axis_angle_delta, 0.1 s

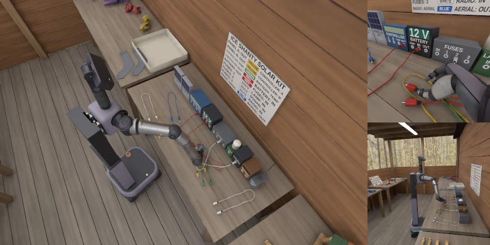R 400 -444 852, 12 68 -72, 98 -18 0, 14, tips 13 21 105, 13 58 106, 5 37 62, -8 34 55. Base. Camera -165 -856 2340, 37 36 -86, 71 -71 1

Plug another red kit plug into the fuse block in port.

position: 0.4 2.6 -1.5; rotation: -0.13 -0.67 0.73 0.7; gripper: 0.8; thumb: 0.0 0.3 0.0; index: 0.0 -0.3 0.0; middle: 0.0 0.0 -0.1; ring: 0.0 0.0 0.0
base: 0.0 0.0 0.0
